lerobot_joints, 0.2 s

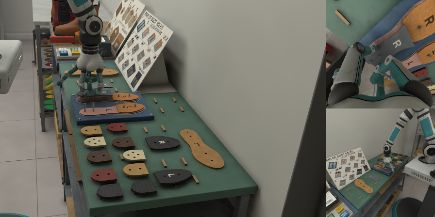R joints -23 20 133 0 27 108, 408 150 61, 0 0 -100, 8 -100 0, 46, tips 0 -26 147, -20 7 94, 18 26 148, -21 28 147, -112 -36 129. Torso joints 719. Base. Camera 393 -1233 641, 19 89 -42, 98 -18 8
{"j1.pos": -23.1, "j2.pos": 20.1, "j3.pos": 132.6, "j4.pos": 0.3, "j5.pos": 27.5, "j6.pos": 108.0, "grip.pos": 29, "thumb_x.pos": 0.0, "thumb_y.pos": -26.2, "thumb_z.pos": 147.1, "index_x.pos": -19.9, "index_y.pos": 6.7, "index_z.pos": 93.5, "middle_x.pos": 17.9, "middle_y.pos": 26.1, "middle_z.pos": 147.7, "ring_x.pos": -20.7, "ring_y.pos": 28.3, "ring_z.pos": 147.2, "little_x.pos": -111.8, "little_y.pos": -36.4, "little_z.pos": 129.2, "t1.pos": 719.0, "forward.pos": 0.0, "left.pos": 0.0, "turn_left.pos": 0.0}

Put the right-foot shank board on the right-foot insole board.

{"j1.pos": -23.2, "j2.pos": 21.0, "j3.pos": 132.5, "j4.pos": 0.3, "j5.pos": 26.6, "j6.pos": 108.1, "grip.pos": 20, "thumb_x.pos": 0.0, "thumb_y.pos": -12.8, "thumb_z.pos": 141.3, "index_x.pos": -20.1, "index_y.pos": 6.7, "index_z.pos": 94.0, "middle_x.pos": 13.0, "middle_y.pos": 12.4, "middle_z.pos": 141.9, "ring_x.pos": -16.6, "ring_y.pos": 19.9, "ring_z.pos": 144.5, "little_x.pos": -111.6, "little_y.pos": -36.4, "little_z.pos": 129.3, "t1.pos": 719.0, "forward.pos": 0.0, "left.pos": -0.1, "turn_left.pos": 0.0}
